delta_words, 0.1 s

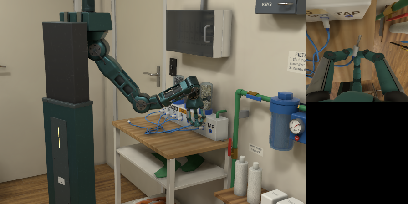R 231 559 1902, 15 99 4, -6 5 -100, 6, tips 0 -20 153, 6 4 149, -6 3 148. Base. Camera 662, 0 23 97, 100 0 0

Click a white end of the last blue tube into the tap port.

R right 7 down 28 away 9 ccw 13 open 38t500542470i464479459m536479460
